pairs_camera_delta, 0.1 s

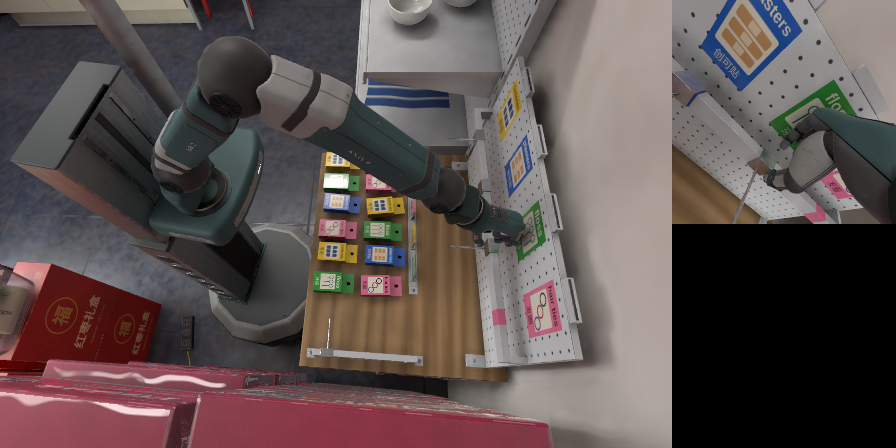R 334 38 731, 22 53 82, 97 -3 -24, 24, tips 16 20 124, 15 74 125, 7 43 71. Base. Camera 981, -7 -41 -91

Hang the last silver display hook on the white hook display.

position x=-1 y=+0 z=+0 grip=-1 thumb thumb_x=+0 thumb_y=+0 thumb_z=+0 index index_x=+0 index_y=-1 index_z=+0 middle middle_x=+0 middle_y=+1 middle_z=+3 | base forward=+0 left=+0 turn_left=+0.0
